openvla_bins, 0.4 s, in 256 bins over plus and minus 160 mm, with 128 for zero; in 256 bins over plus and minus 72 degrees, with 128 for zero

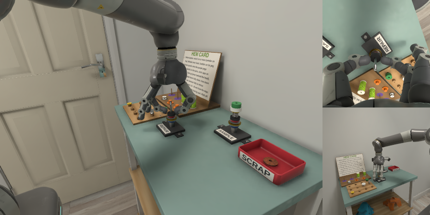R 31 16 577, 7 92 38, -95 -5 30, 23, tips 0 -26 158, 30 95 176, 0 21 160, -30 95 176. Base. Camera 300, -8 -92 -38

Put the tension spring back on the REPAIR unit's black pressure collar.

125 104 119 128 128 128 38 128 130 128 128 149 115 128 128 128 128 148 115 128 128 128
